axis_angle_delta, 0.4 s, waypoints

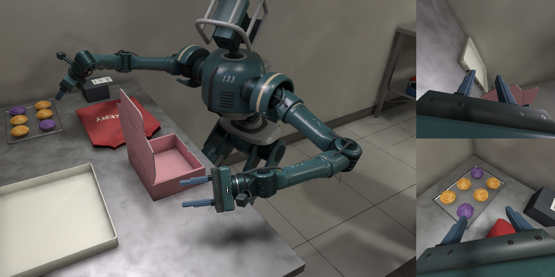R 521 -470 1007, 24 -66 -71, -83 -52 20, 86. L 568 323 1001, 79 -61 -7, -29 -47 84, 45. Base. Camera 978 815 1596, -59 -59 -55, -71 70 1

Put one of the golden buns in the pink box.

right position: 3.5 -5.8 -1.6; rotation: 0.20 -0.85 -0.48 8.7
left position: 0.4 -0.1 0.1; rotation: 0.89 -0.43 -0.11 23.3
